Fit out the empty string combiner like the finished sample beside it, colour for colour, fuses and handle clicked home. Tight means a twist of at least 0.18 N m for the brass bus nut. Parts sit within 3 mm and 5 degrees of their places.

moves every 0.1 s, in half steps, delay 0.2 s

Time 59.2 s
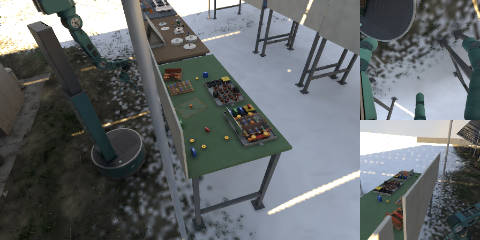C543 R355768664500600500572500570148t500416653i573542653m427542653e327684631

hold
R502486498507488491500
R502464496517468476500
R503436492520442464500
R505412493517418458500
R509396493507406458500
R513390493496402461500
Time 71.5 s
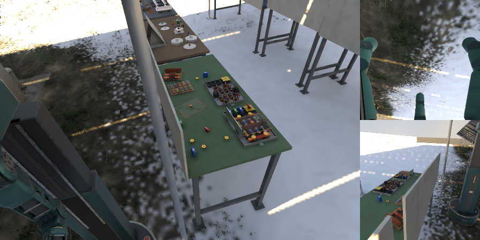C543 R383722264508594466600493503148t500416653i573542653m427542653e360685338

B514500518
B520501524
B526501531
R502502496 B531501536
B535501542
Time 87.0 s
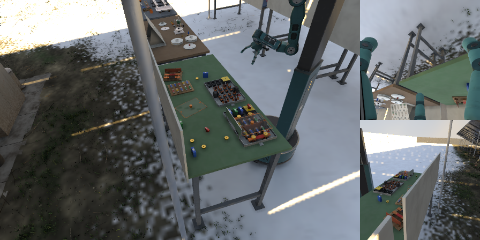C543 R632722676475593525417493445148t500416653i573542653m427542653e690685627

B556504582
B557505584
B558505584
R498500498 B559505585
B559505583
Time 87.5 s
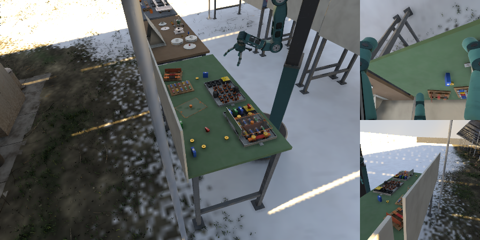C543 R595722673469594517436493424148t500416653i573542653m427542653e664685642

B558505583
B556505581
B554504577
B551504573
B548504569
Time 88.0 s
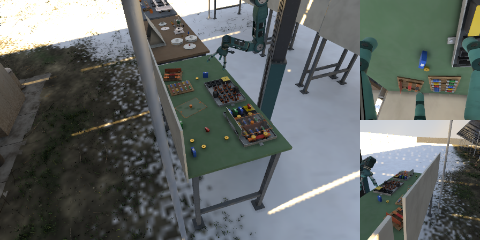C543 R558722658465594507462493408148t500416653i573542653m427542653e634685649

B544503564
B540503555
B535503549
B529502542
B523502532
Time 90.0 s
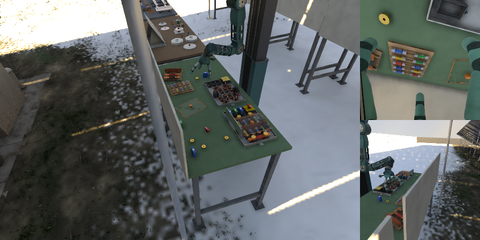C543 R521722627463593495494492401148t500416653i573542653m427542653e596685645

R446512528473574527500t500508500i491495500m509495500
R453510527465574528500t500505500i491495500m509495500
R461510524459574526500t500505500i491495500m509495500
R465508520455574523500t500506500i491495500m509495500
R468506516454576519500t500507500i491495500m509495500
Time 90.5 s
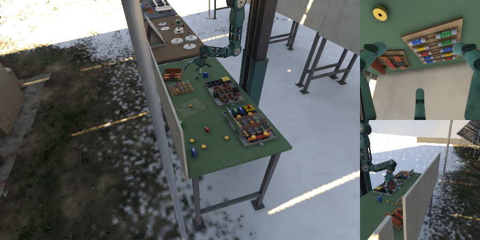C543 R507725635444582506444467424119t500431653i558534653m442534653e590686641

R470506515452576515500t500508500i490494500m510494500
R472506515453576509500t500508500i490494500m510494500
R472504515453576505500t500508500i490494500m510494500
R472504513454576499500t500508500i490494500m510494500
R472504513455578493500t500508500i489494500m511494500
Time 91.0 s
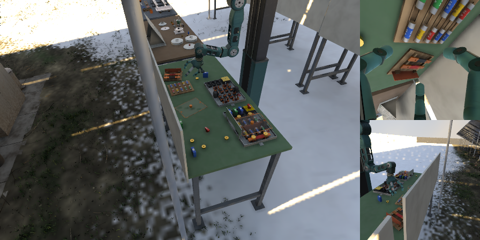C543 R498727640438577515422438493089t500442653i544525653m456525653e584686639

R472504515455578485500t500510500i489494500m511494500
R470504517458576479500t500512500i489494500m511494500
R466504518461574473500t500512500i495497500m505497500
R464504518464572466500t500513499i495497499m505497499
R462506520469570458500t500507499i498499499m502499499
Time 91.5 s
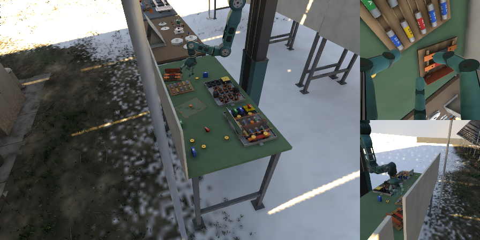C543 R491729644458589519439456566056t500457653i528516653m472516653e569684640

R457506521471566454500t500510497i484491494m516491494
R457506523476566459500t500502500i499500500m501499500
R457508523483568470500t500503501
R461510524489576487500t500506499i495497498m505497498
R461510524496586500500t500520492i477487487m523487487
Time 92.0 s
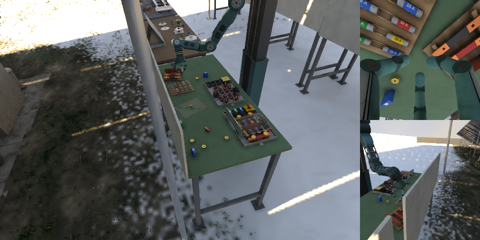C543 R482730649500600506484494599029t500471651i517510650m483510650e544674649

R461510524501590506500t500500501i503502501m496502501
R457510523503590510500
R453510527505588511500
R450512529505582509500t500496501
R453512525505568507500
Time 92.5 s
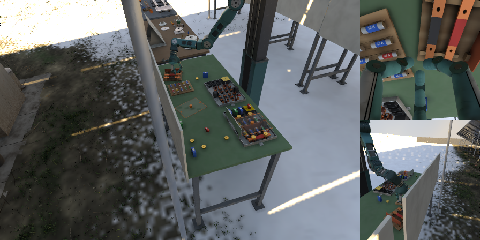C543 R471733655505600498556499583025t500476651i517510650m483510650e541672652

R462510520506550505500
R479504512504528502500
hold
R500500500
hold
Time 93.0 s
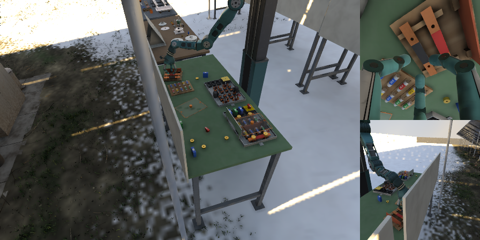C543 R461735661501600499591500542038t500473653i523513652m476514652e540671652

R500504498
R502522496502498500500
R507540493
R507532493
R502512496
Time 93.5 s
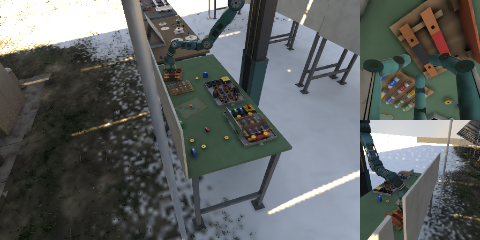C543 R461737660500600500591500542038t500473653i523513652m476514652e540672651

R500500500500498502500
hold
hold
R500518500500502500500
R500534500
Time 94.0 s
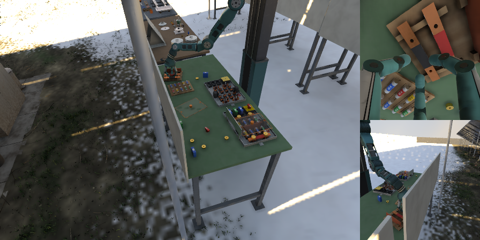C543 R461741660499600501590500543038t500473653i523513652m476514652e541672651

R500540500
R498532500500500500500
R500520500
hold
R500500500500500500500
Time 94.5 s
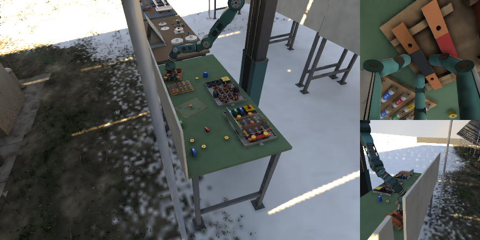C543 R461748660500600500590500543038t500473653i523513652m476514652e539671651

hold
hold
Rt500503500i498499500m502499500
Rt500505500i496498500m504498500
Rt500505500
Rt500501500i499500500m501500500
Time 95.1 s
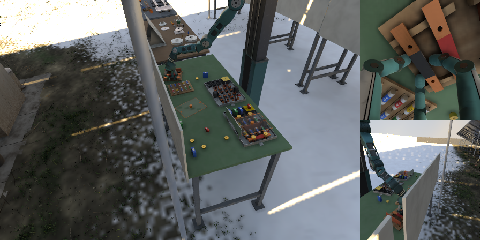C543 R461749659500600500590500543035t500474653i522513652m477513652e538670652

Rt500507497i492495496m508495496
Rt500515494i482489491m518490491
R500496500t500520490i474485484m525486485
R502468498m520488487
R507440493t500509495i477487487m512493493
R529424471t500501500i481489491m503498499
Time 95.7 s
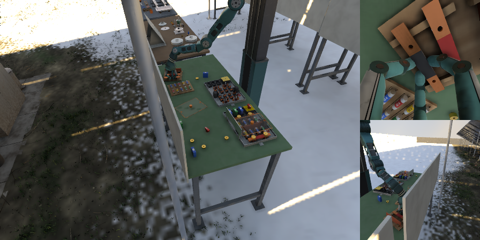C543 R461749659500600500590500543018t500485649i521512652m488507648e538670652

R556426448t500496502i486492493m498501502
R581446427t500495503i489494495m496503503
R595468412t500494502i491495496m494503503
R604490403t500495502i493496497m494503503
R604498403t500496501i494497497m495503502
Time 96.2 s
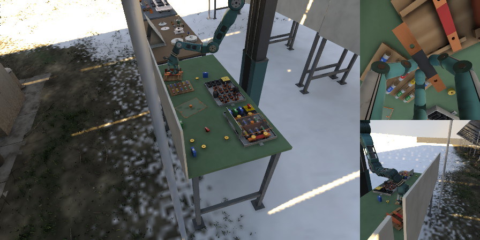C543 R471732650499600500590501543017t500486649i522513653m490506648e553679646

R603500405t500500501i492495497m500500499
R603500405t500505498i487493494m506496497
R604500403498488498500t500510495i481489490m513493493
R604500403498474498500t500510495m513493493
R603500405500462500500t500507497i482490491m510494495
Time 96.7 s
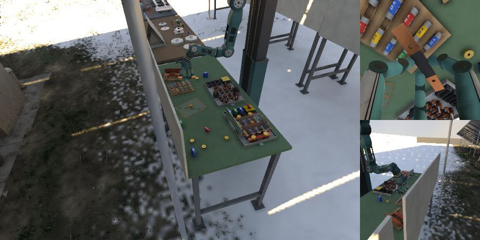C543 R498731625499600501590500543023t500482651i520512652m485509650e579686639

R601500405500454500500i483490492m507496497
R602500403498448498500t500504498i484491492m506497497
R602500403498446498500t500502499i486492493m504498498
R602502403499444494500t500501500i488493495m502499499
R599502405501442488500t500501500i489494495
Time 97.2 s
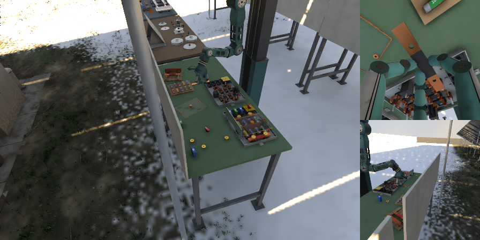C543 R525731600499600501571500570019t500485649i521512653m488507649e594685644

R577500424504428486500t500500499m501499499
R550500449504414486500t500499500i491495496m501500500
R530500467503404488500m500500501
R521498472505400493500t500502500i488493495m503498499
R519498476505398494500t500505498i485491493m507496497
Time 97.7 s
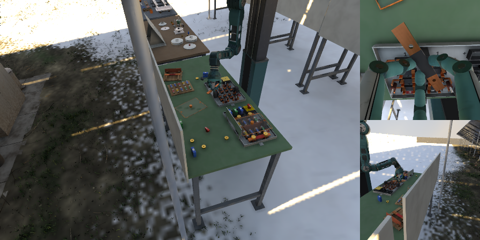C543 R547731580505600505520494598021t500483650i521512653m487508649e589686643

R519498476507400495500t500504498i486492493m506497497
R521500478507402495500t500502499i489493495m503499498
R521498478506402499500t500499500i491495496m500500499
R522498480497404508500m499500500
R524498483484408518500i490494496m501499500
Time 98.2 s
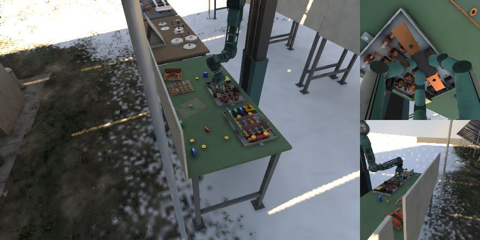C543 R552731574501599515436489576020t500484650i521512653m487507649e579685631

R526500487475412527500t500504499i487492494m505497498
R526500487472414531500t500506498i484491492m508495496
R524500487476412536500m507496496
R520500486482412538500t500503499i487492494m504498498
R518500486490410539500t500500499i490494496m501500500
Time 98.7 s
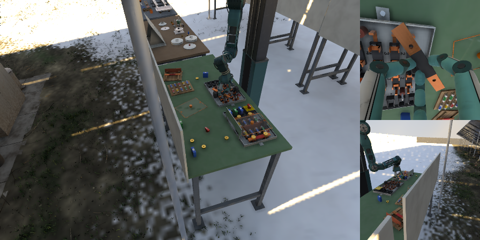C543 R558731569476597493403477507020t500484650i521512653m487507649e583685632

R518500486495410540500t500498500i492495496m499501500
R518502486501410540500t500498501i493496497m498501501
R518500486507410541500t500501500i491495496m501500499
R518500486514410540500t500505498i486492493m506497497
R518500484518410536500t500506497i484491492m508495496
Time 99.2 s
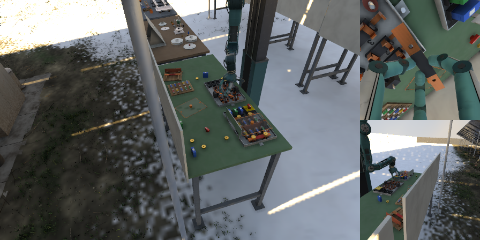C543 R562731564464584459439445442022t500482650i521512653m486508650e586686641

R518500482520410533500i485491493m507496497
R521498478525408531500t500504498i486492493m505497497
R523498474527410525500
R525498471532414518500
R525500473531428510500
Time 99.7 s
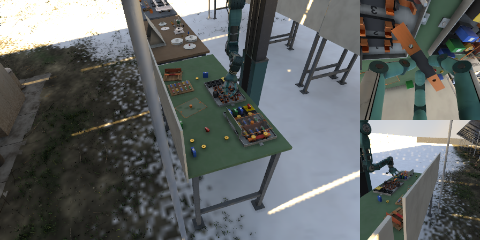C543 R567731560477582447519450415020t500484649i521512652m487507649e586686641

R523500478526444503500i485491492m506497497
R514500485516468500500t500505498
hold
R502500502500498500500
hold
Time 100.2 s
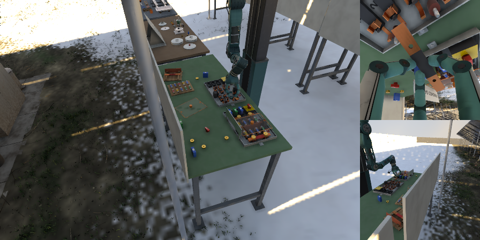C543 R573731554498592460568472432020t500484649i521512652m487507649e586685630

R500498502500500500500t500504498i485491493
B499500497
R500500498 B496500491
Rm505497498 B492500482
B488500474
